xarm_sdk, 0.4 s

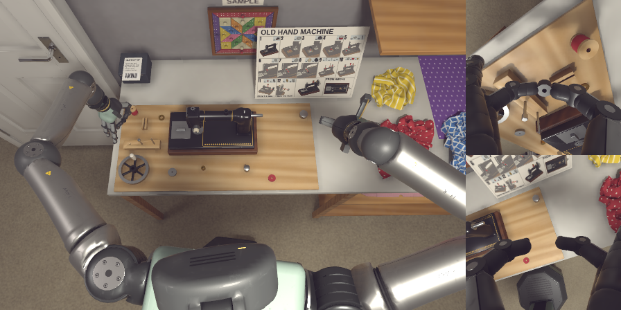R 541 -269 378, 57 0 -82, -13 -99 -9, 28, tips 0 -24 129, 23 99 133, 0 22 131, -23 101 131. L 603 488 90, 8 -13 -99, 88 -46 13, 12, tips 0 17 129, 23 -80 145, 0 -13 131, -23 -86 142. Base. Camera 113 -14 1199, 34 5 -94, 12 -99 -1
right.set_servo_cartesian([541.2, -268.6, 377.6, -174.0, -34.0, -11.1])
right.set_gripper_position(190)
right.move_thumb(0.0, -23.8, 128.7)
right.move_index(23.0, 98.7, 132.6)
right.move_middle(0.0, 22.1, 131.1)
right.move_ring(-23.0, 100.7, 130.9)
left.set_servo_cartesian([602.5, 487.6, 90.0, 172.5, 4.8, 61.7])
left.set_gripper_position(82)
left.move_thumb(0.0, 16.9, 128.6)
left.move_index(23.0, -79.5, 145.0)
left.move_middle(0.0, -12.9, 130.6)
left.move_ring(-23.0, -85.6, 142.2)
base.move(0.0, 0.0, 0.0)

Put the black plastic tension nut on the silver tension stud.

right.set_servo_cartesian([541.3, -268.7, 377.4, -174.0, -34.0, -11.1])
right.move_thumb(0.0, -23.6, 128.8)
right.move_index(23.0, 102.9, 128.6)
right.move_middle(0.0, 21.3, 131.1)
right.move_ring(-23.0, 103.1, 128.6)
left.set_servo_cartesian([591.5, 445.1, 116.3, 170.7, 19.5, 89.7])
left.set_gripper_position(0)
left.move_thumb(0.0, 13.1, 126.5)
left.move_index(23.0, -80.5, 144.0)
left.move_middle(0.0, -5.9, 126.6)
left.move_ring(-23.0, -88.4, 140.2)
base.move(0.2, -0.1, 0.0)
